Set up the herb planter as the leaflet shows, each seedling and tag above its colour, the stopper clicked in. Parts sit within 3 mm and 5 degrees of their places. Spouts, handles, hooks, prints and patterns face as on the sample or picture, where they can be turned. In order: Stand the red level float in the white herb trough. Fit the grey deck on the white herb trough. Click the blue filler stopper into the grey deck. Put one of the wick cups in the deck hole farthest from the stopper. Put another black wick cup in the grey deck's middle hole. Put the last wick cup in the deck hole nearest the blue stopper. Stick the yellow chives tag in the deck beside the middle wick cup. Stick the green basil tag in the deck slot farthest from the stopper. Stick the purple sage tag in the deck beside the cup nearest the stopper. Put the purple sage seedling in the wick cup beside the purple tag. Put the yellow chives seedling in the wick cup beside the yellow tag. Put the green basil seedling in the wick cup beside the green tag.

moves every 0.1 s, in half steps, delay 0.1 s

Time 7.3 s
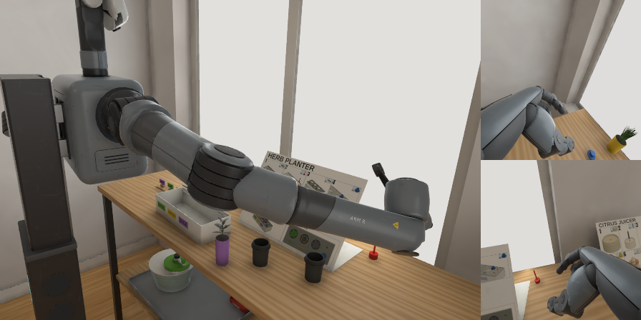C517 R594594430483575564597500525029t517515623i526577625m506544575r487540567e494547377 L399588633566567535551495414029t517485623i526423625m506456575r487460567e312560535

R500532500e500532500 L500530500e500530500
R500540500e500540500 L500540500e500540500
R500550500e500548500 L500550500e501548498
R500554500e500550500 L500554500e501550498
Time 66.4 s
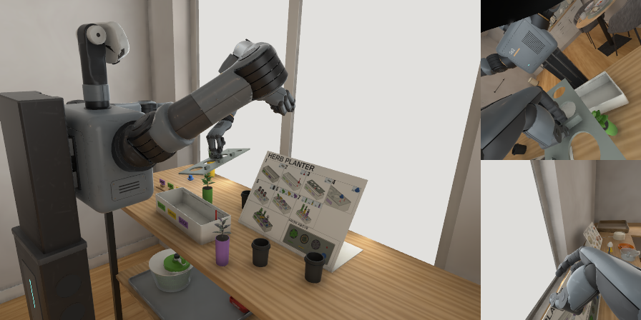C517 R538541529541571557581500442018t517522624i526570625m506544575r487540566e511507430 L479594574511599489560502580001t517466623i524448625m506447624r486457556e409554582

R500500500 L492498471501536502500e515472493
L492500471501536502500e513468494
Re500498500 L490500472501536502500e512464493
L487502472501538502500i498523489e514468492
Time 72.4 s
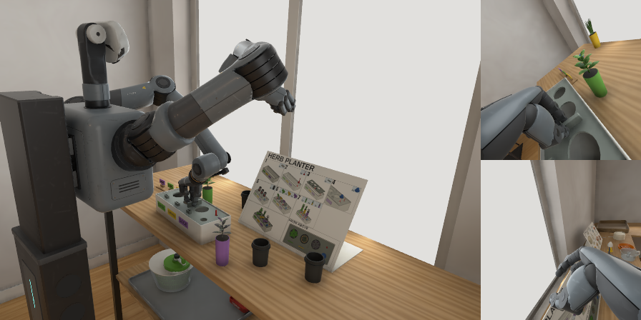C517 R538541529541571557581500442018t517522624i526570625m506544575r487540566e511507430 L458631542494599512562513423001t517466623i524448625m506447624r486457556e430532561

hold
hold
Lt504473489i498519491m500511494
Lt501491497i499507497m500504498
Lt500501500i500499500m500499500
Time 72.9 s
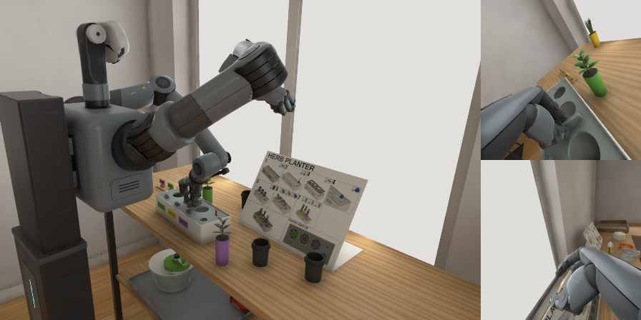C517 R538541529541571557581500442018t517522624i526570625m506544575r487540566e511507430 L458631542494599511562512423002t517466623i524448625m506447624r486457556e430532562

Lt500501500i500499500m500499500
Lt500501500i500498500m500498500
Lt500501500i500498500m500498500
L499496498t500505500i501493500m500493500r500501502
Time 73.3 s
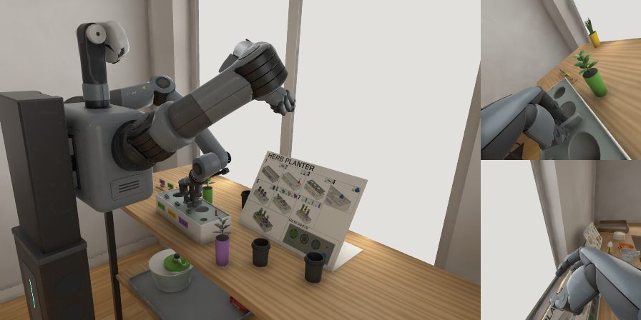C517 R538541529541571557581500442018t517522624i526570625m506544575r487540566e511507430 L458631542494599511562512423007t516468623i524445626m506445624r486457556e430532561

L499492498t500511500i501484500m500488500r500501505
L497484497t500512500i502484499m500486500r500501505
L495474494t500506500i501490499r500501505
L494458489t500501500r500501505
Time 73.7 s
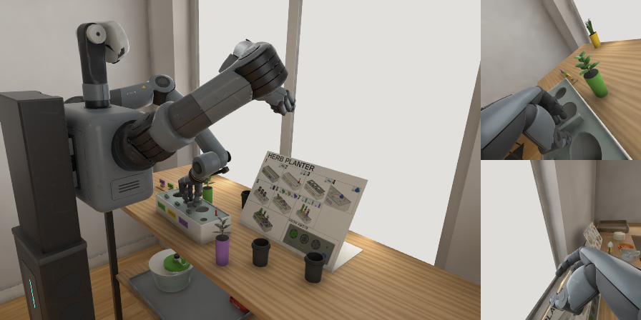C517 R538541529541571557581500442018t517522624i526570625m506544575r487540566e511507430 L458629542494599511562512423032t516479623i526430625m506432624r487458561e429529562

L492448486r500501505
L492450486e488462494
L493458488t500499500e489470496
L497476493e495484497
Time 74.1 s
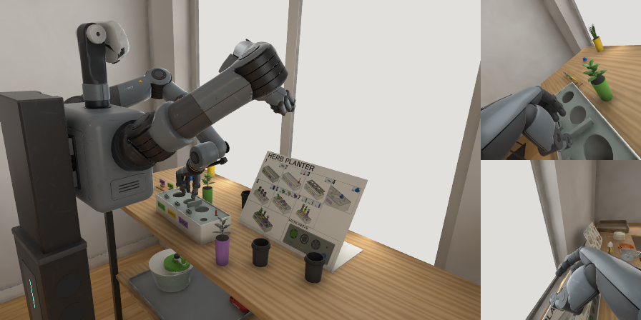C517 R538541529541571557581500442018t517522624i526570625m506544575r487540566e511507430 L456619539494599511562512423033t517479623i526429625m506429624r487459566e426522561

Le499496498
L500500500
hold
hold
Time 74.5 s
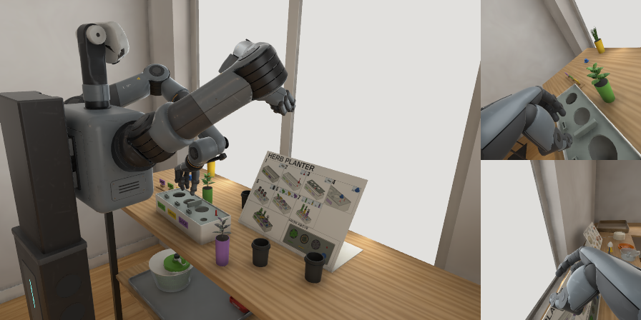C517 R539541529541571557582500442018t517522624i526570625m506544575r487540566e511507430 L456617538494599511562512423033t517478623i526429625m506429624r487459566e426522561

Lt500504501i500495501m500503498
Lt500514502i502484502m500516487
Lt500526501i502474501m500525470
Lt501529498i503473498m500522462
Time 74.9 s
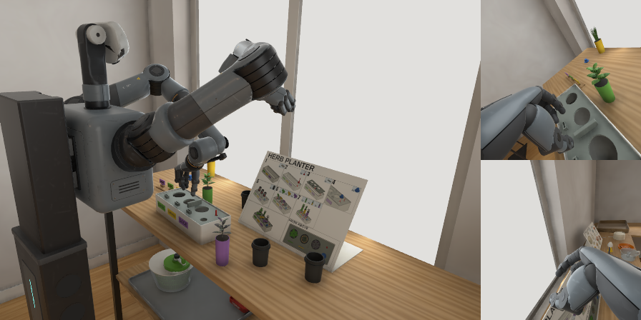C517 R538541529541571557581500442018t517522624i526570625m506544575r487540566e511507430 L456617538494599511562512423047t516492626i527412627m506446609r487459566e426522561

Lt501521496m500510470
Lm500502482
Lm500501491
Lm500500495
